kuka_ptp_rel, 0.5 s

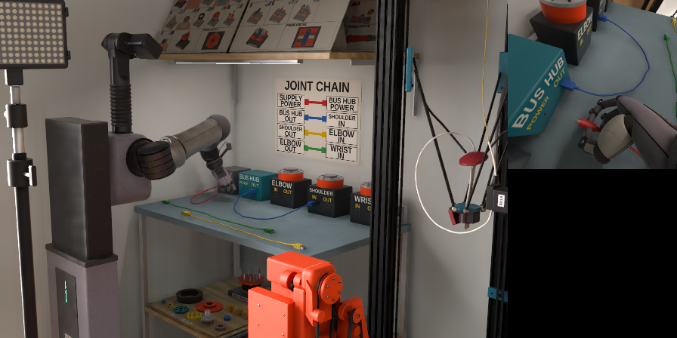R joints 109 -3 59 71 95 73 9, 574 90 903, 54 34 -77, -17 -85 -50, 2, tips 15 28 90, 19 46 92, 6 38 53, -8 36 47. Torso joints 732. Base. Camera -1001 -1725 1401, 67 72 -17, 73 -68 0

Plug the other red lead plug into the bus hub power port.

PTP_REL {A1 -1.94, A2 0.26, A3 -0.35, A4 -3.07, A5 -1.83, A6 -3.72, A7 -5.24}
GRIP(0.5)
SET_thumb({thumb_x 0.5, thumb_y -4.4, thumb_z 2.2})
SET_index({index_x -0.2, index_y 3.1, index_z 2.5})
